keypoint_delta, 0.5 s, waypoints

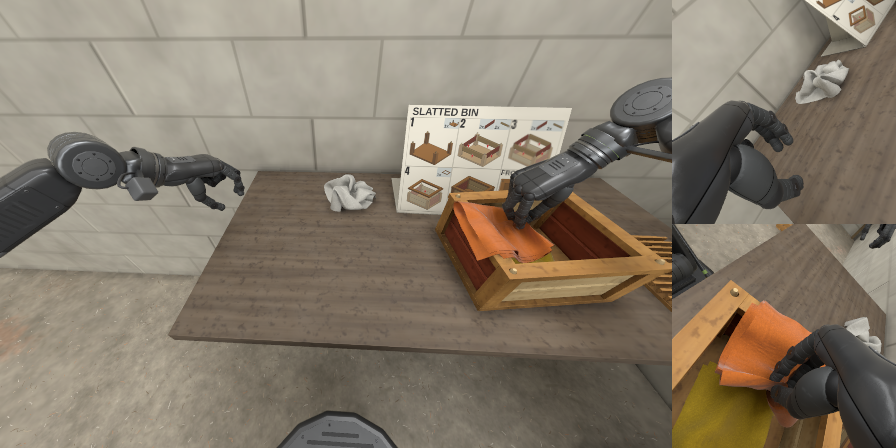R 380 324 332, 9 100 0, -99 9 -6, 0, tips 15 39 124, 23 51 125, 2 47 124, -10 43 56, -22 42 51. L -248 316 406, 19 96 23, -61 29 -73, 36, tips 15 -21 124, 23 -72 125, 6 -72 125, -10 -40 66, -22 -39 60. Base. Head 3 35. Camera 468, -1 70 71, 100 1 0

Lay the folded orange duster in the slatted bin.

R551555504510497501510499500t503523490i498490496m502492495r500500500l501499501 L500500500503499503497501497t500500500m500500500r500500500l500500500 B500500500 E501500
